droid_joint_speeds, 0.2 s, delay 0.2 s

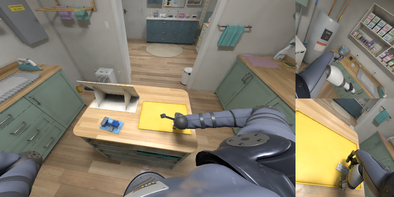R joints 27 69 -73 124 11 -81 115, 377 -351 52, 0 0 -100, 71 -70 0, 26, tips 16 18 106, 16 76 108, 6 44 74, -10 40 66, -21 39 59. L joints 53 16 32 133 -31 -102 65, 414 560 569, 89 35 -29, 38 -93 4, 96, tips 15 12 123, 21 -106 124, 4 -106 125, -13 -107 122, -28 -104 102. Torso joints 865. Base. Head -23 47. Camera 123 -31 705, 63 -26 -74, -38 -92 0

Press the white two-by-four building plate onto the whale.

[0.00, 0.00, 0.00, 0.00, 0.00, 0.01, 0.00, 0.73, 0.000, 0.000, 0.000, 0.000, 0.000, 0.000, 0.000, 0.000, 0.000, 0.000, 0.000, 0.000, 0.000, 0.000, 0.000, 0.00, 0.00, 0.00, 0.00, 0.00, -0.01, 0.00, 0.00, 0.000, 0.000, 0.000, 0.000, 0.000, 0.000, 0.000, 0.000, 0.000, 0.000, 0.000, 0.000, 0.000, 0.000, 0.000, 0.000, 0.000, 0.000, 0.00, 0.00, 0.00]
